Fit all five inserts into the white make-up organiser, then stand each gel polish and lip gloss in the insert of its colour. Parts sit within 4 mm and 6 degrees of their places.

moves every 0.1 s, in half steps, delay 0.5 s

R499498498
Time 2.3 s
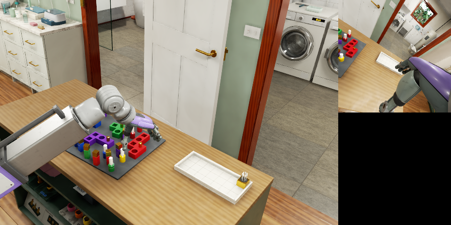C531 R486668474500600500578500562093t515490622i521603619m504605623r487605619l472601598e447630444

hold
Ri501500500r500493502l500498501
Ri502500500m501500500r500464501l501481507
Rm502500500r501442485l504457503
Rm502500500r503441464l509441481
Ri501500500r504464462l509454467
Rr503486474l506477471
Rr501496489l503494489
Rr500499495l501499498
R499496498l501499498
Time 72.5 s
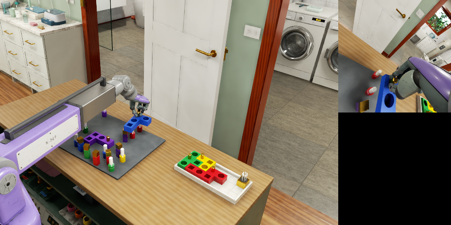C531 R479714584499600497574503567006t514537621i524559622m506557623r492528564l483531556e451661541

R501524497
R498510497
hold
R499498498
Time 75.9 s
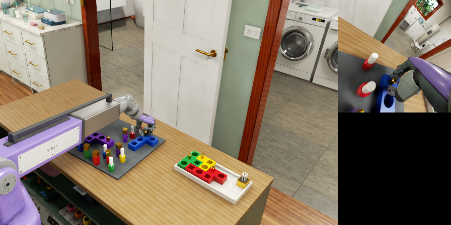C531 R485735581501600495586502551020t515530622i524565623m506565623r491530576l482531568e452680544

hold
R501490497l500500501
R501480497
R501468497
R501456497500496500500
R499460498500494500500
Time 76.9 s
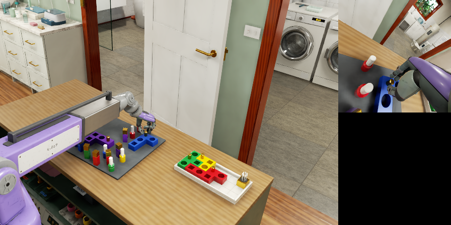C531 R485730581501600494586502552019t515530622i524565623m506564623r491532578l482532570e452674543

R501498497503468501500
R501498497504464502500
R501498497502462503500
R501498497501460502500
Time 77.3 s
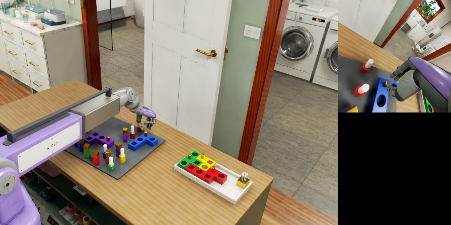C531 R485726581501600495581503558019t515530622i524565623m506564623r491532578l482532570e454672541

R501498497501460502500
R501498497504462502500
R501496497504462502500
R501496497501462502500
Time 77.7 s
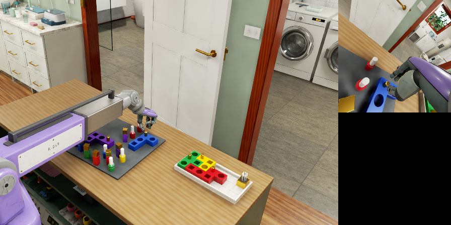C531 R485726581501600496565503576019t515530622i524565623m506564623r491532578l482532570e459672537

R501498497501460502500
R501498497501460502500
R502498496503462501500
R501496497503462501500
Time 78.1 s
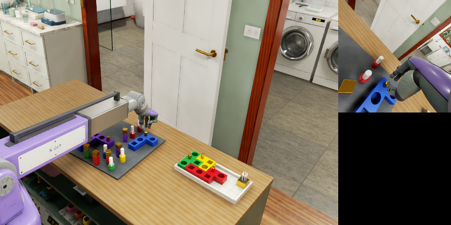C531 R485726581501600498542502591019t515530622i524565623m506564623r491532578l482532570e465672534

R501498497503462501500
R501498497501466502500
R499498498501470502500
R501496497501478502500
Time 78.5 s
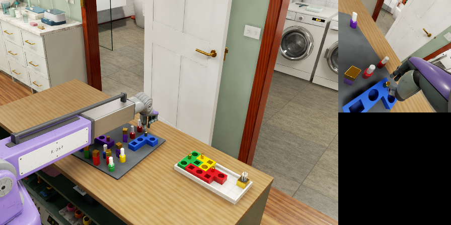C531 R486726581500600498514502599019t515530622i524565623m506564623r491532578l482532570e472672533

R501498497501486502500
R501502497500490500500
R501510497500494500500
R501510497500496500500
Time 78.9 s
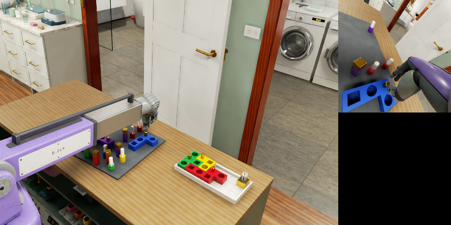C531 R486726581500600500488500599019t515530622i524565623m506564623r491532578l482532570e478673534

hold
hold
hold
R498506497t500498500i500502500m500503500
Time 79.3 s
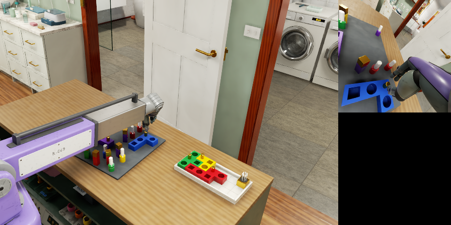C531 R486727581500600500478500597019t515530622i524565623m506564623r491532578l482532570e481674535

R498516497
R498524497i500502500
R501526497
R501522497
R501516497
